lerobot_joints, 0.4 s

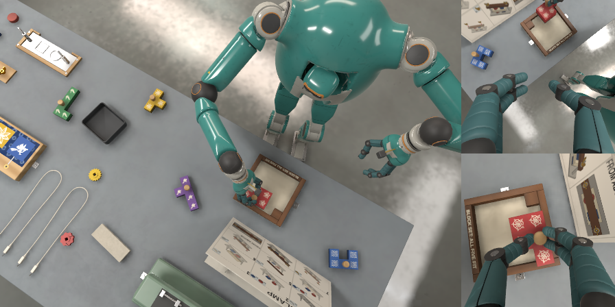R joints 57 42 -29 89 -109 83 -115, 560 -132 85, 20 44 -87, 91 -42 0, 11, tips 0 -13 145, 12 15 146, -12 16 146. L joints 67 66 -19 125 -83 99 -75, 399 172 280, 22 -35 -91, -83 -55 1, 34, tips 0 26 146, 12 -25 147, -12 -25 147. Torso joints 473. Base. Camera 758 -167 1283, -26 -7 -96, -27 96 0
{"right_j1.pos": 57.1, "right_j2.pos": 41.8, "right_j3.pos": -29.3, "right_j4.pos": 89.1, "right_j5.pos": -109.0, "right_j6.pos": 82.5, "right_j7.pos": -114.7, "right_grip.pos": 9, "right_thumb_x.pos": 0.0, "right_thumb_y.pos": -13.0, "right_thumb_z.pos": 144.8, "right_index_x.pos": 11.5, "right_index_y.pos": 14.7, "right_index_z.pos": 146.0, "right_middle_x.pos": -11.5, "right_middle_y.pos": 15.7, "right_middle_z.pos": 146.0, "left_j1.pos": 66.9, "left_j2.pos": 65.8, "left_j3.pos": -18.6, "left_j4.pos": 124.9, "left_j5.pos": -82.8, "left_j6.pos": 98.8, "left_j7.pos": -75.5, "left_grip.pos": 27, "left_thumb_x.pos": 0.0, "left_thumb_y.pos": 26.0, "left_thumb_z.pos": 145.8, "left_index_x.pos": 11.5, "left_index_y.pos": -24.7, "left_index_z.pos": 146.9, "left_middle_x.pos": -11.5, "left_middle_y.pos": -24.7, "left_middle_z.pos": 146.9, "t1.pos": 472.7, "forward.pos": 0.0, "left.pos": 0.0, "turn_left.pos": 0.0}

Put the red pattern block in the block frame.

{"right_j1.pos": 56.5, "right_j2.pos": 41.6, "right_j3.pos": -30.4, "right_j4.pos": 90.2, "right_j5.pos": -111.0, "right_j6.pos": 81.9, "right_j7.pos": -113.0, "right_grip.pos": 0, "right_thumb_x.pos": 0.0, "right_thumb_y.pos": 14.1, "right_thumb_z.pos": 129.7, "right_index_x.pos": 11.5, "right_index_y.pos": -8.1, "right_index_z.pos": 135.0, "right_middle_x.pos": -11.5, "right_middle_y.pos": -8.2, "right_middle_z.pos": 135.1, "left_j1.pos": 66.8, "left_j2.pos": 65.8, "left_j3.pos": -18.6, "left_j4.pos": 125.0, "left_j5.pos": -82.8, "left_j6.pos": 98.7, "left_j7.pos": -75.5, "left_grip.pos": 27, "left_thumb_x.pos": 0.0, "left_thumb_y.pos": 26.5, "left_thumb_z.pos": 146.1, "left_index_x.pos": 11.5, "left_index_y.pos": -25.0, "left_index_z.pos": 146.9, "left_middle_x.pos": -11.5, "left_middle_y.pos": -25.0, "left_middle_z.pos": 146.9, "t1.pos": 472.7, "forward.pos": 0.0, "left.pos": 0.0, "turn_left.pos": 0.0}
